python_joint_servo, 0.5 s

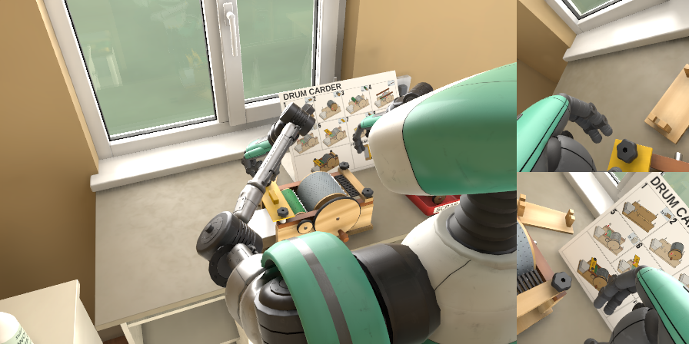R joints 74 53 -68 87 75 -59 6, 597 -236 1013, -1 0 -100, 90 44 -1, 36, tips 15 22 125, 24 72 125, 6 73 125, -10 40 66, -21 39 60. L joints 65 10 -52 76 14 -108 79, 596 82 1022, -1 0 -100, -74 -67 0, 37, tips 16 -21 124, 24 -72 126, 6 -72 125, -10 -40 66, -22 -39 59. Torso joints 320. Base. Camera -215 331 1655, 77 -22 -59, -31 -95 -5
right.servo_j([1.285, 0.924, -1.191, 1.511, 1.307, -1.029, 0.102])
right.gripper.move(0.036)
right.move_thumb(0.015, 0.022, 0.125)
right.move_index(0.024, 0.072, 0.125)
right.move_middle(0.006, 0.073, 0.125)
right.move_ring(-0.010, 0.040, 0.066)
right.move_little(-0.021, 0.039, 0.060)
left.servo_j([1.132, 0.172, -0.914, 1.335, 0.244, -1.886, 1.371])
left.gripper.move(0.037)
left.move_thumb(0.016, -0.021, 0.124)
left.move_index(0.024, -0.072, 0.126)
left.move_middle(0.006, -0.072, 0.125)
left.move_ring(-0.010, -0.040, 0.066)
left.move_little(-0.022, -0.039, 0.059)
torso.move(0.320)
base.move(0.000, 0.000, 0.000)

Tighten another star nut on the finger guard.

right.move_middle(0.007, 0.073, 0.125)
left.servo_j([1.114, 0.131, -0.938, 1.248, 0.213, -1.810, 1.392])
left.move_thumb(0.015, -0.021, 0.124)
left.move_index(0.024, -0.073, 0.126)
left.move_middle(0.006, -0.073, 0.125)
left.move_ring(-0.010, -0.040, 0.065)
left.move_little(-0.021, -0.039, 0.059)
